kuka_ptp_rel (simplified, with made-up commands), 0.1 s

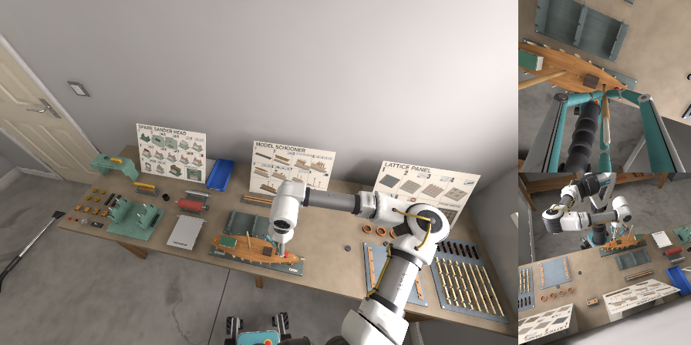R joints 116 44 -102 119 -76 86 9, 399 -101 190, 2 -1 -100, -43 -90 0, 6, tips 0 -10 200, 9 4 200, -8 4 199. Torso joints 310. Camera 111 -12 1030, 62 -3 -78, -6 -100 0

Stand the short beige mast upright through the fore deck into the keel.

PTP_REL {A1 -0.31, A2 0.06, A3 -0.14, A4 0.02, A5 -0.37, A6 -0.17, A7 -0.03}
GRIP(0.0)
